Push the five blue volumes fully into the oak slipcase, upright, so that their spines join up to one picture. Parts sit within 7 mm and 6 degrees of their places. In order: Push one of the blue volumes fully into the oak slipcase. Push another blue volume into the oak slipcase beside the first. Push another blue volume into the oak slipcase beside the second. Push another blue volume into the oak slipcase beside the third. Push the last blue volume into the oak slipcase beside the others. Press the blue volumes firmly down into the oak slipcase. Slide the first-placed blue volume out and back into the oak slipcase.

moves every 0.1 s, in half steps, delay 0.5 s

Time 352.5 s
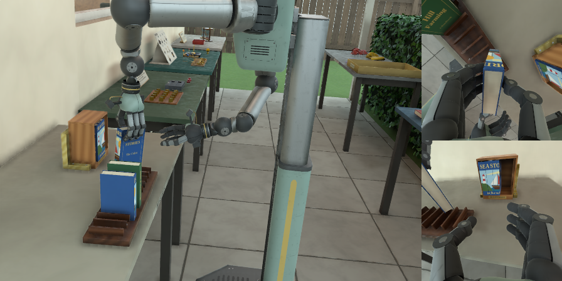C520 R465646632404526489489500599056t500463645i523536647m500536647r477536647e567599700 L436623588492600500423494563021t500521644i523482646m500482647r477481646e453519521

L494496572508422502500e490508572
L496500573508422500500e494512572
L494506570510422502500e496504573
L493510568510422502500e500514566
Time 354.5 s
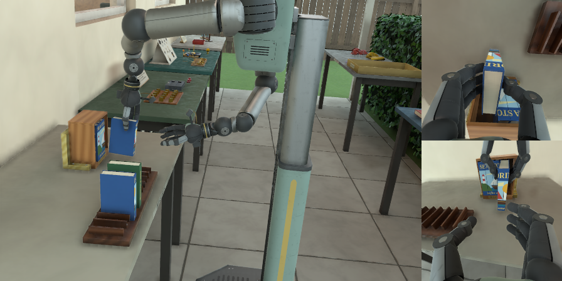C520 R465646632404526489489500599056t500463645i523536647m500536647r477536647e567599700 L427634641490599501494500400021t500521644i523482646m500482647r477481646e449534575

hold
L501496496t500473487m500517493r500516494
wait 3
L503498497
R498500498 L501498496502500500500
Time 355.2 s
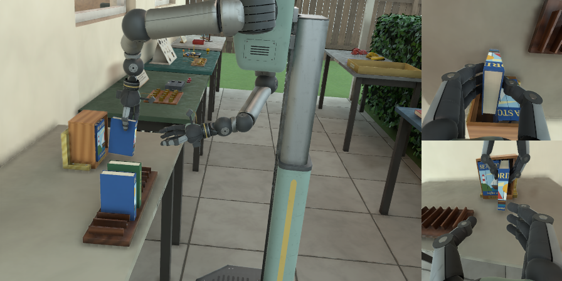C520 R465646632404526489489500599056t500463645i523536647m500536647r477536647e567599700 L426634641490599501494500400021t500521644i523482646m500482647r477481646e449534575

R484502496 L497498495504500499500
R466504496 L491498494506500499500
R446508494 L485500495506500499500
R434512493 L480498498
R428512494 L480496500
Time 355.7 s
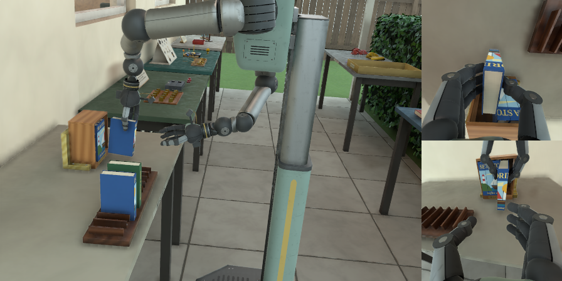C520 R465646632404526489489500599056t500463645i523536647m500536647r477536647e567599700 L426634640490599501493500400021t500521644i523482646m500482647r477481646e449534574

R428512494e445510481 L485496501
R437510496e448506484 L488500499
R449508497 L490502500500500500500
R464504496 L484498498499500496500
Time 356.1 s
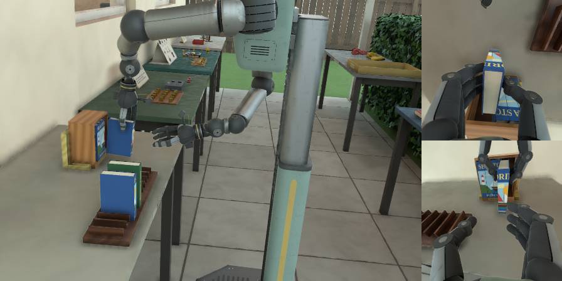C520 R456648631404526489489500599056t500463645i523536647m500536647r477536647e563601698 L423635640491599505494504400021t500521644i523482646m500482647r477481646e448535571

R476500499 L478496499500500492500t500479492i500513496m500513496r500512496
R473500500 L472496498500500490500t500493498i500504499m500505499r500504499
R469500501 L474494498498500489500t500501500i500499500m500499500r500499500
R475498501 L480498500
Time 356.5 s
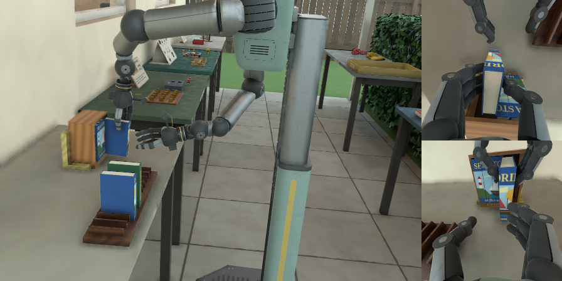C520 R440651631404526489489500599056t500463645i523536647m500536647r477536647e552603693 L419635640491599505494504400021t500521644i523482646m500482647r477481646e448534573

R488498499 L488500497t500501500i500499500m500499500r500499500
R494498499 Li500499500
R494498501 Lt500502500i500497500m500497500r500497500
R479496501 Lt500507500i500492500m500491500r500492500
